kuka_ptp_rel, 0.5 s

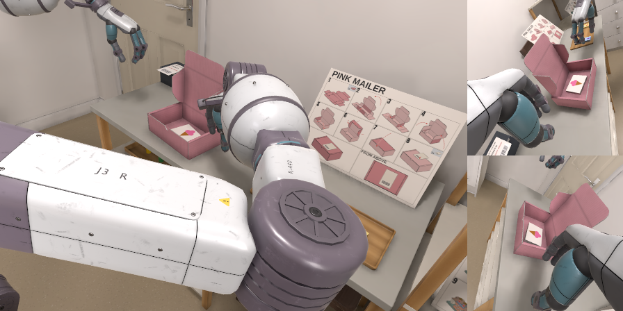R joints 99 58 -77 109 83 -52 -15, 713 -184 138, 8 -3 -100, 49 87 1, 68, tips 22 14 153, 30 102 155, 6 103 154. L joints 95 63 -62 102 95 -60 -21, 745 278 224, 4 -6 -100, -59 80 -7, 25, tips 21 -36 153, 30 -81 154, 6 -81 154. Torso joints 418. Base. Camera 135 -665 641, 64 47 -60, 64 -76 9

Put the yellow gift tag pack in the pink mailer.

R: PTP_REL {A1 -1.73, A2 4.58, A3 1.15, A4 3.11, A5 -14.64, A6 -0.58, A7 24.72}
R: GRIP(68.2)
R: SET_thumb({thumb_x 0.0, thumb_y 1.1, thumb_z -0.1})
L: GRIP(24.8)
